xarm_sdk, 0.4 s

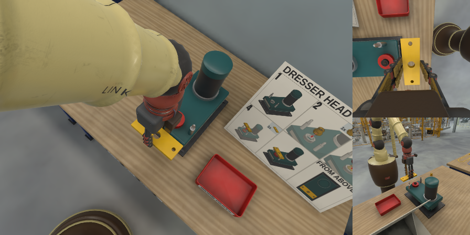R 551 153 1011, 1 0 -100, -98 -22 -1, 51. Camera 424 10 1514, 36 27 -89, 79 -60 13
arm.set_servo_cartesian([550.6, 153.0, 1011.4, -179.6, -0.1, -77.2])
arm.set_gripper_position(329)

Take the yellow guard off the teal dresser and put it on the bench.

arm.set_servo_cartesian([509.8, 143.0, 924.0, -179.9, -0.1, -77.2])
arm.set_gripper_position(265)
